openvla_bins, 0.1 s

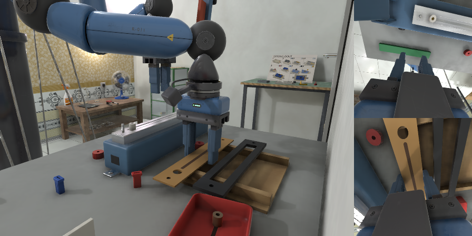R 51 75 476, -1 97 25, 83 15 -54, 45. L -50 -88 674, 0 97 26, -57 21 -80, 36. Base. Camera 224, 1 -97 -25

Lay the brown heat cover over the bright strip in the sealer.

128 119 126 128 128 128 100 128 128 128 128 128 128 97 128 128 128
